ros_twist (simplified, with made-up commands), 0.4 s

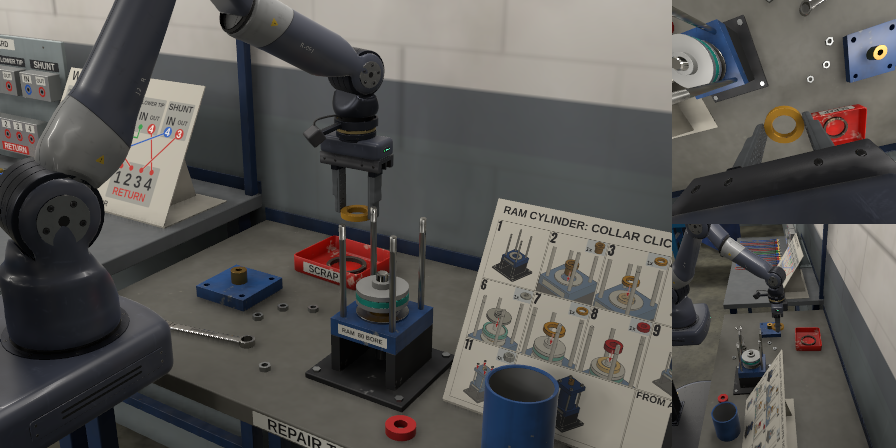R 522 -162 205, 0 0 -100, 0 100 0, 53. Base. Camera -528 -850 665, 77 53 -36, 57 -82 -2

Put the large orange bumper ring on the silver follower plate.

twist: {linear: {x: -0.103, y: -0.105, z: 0.170}, angular: {x: 0.00, y: 0.00, z: 0.00}}
gripper: {position: 0.039}
cmd_vel: {linear: {x: 0.000, y: 0.000}, angular: {z: 0.000}}
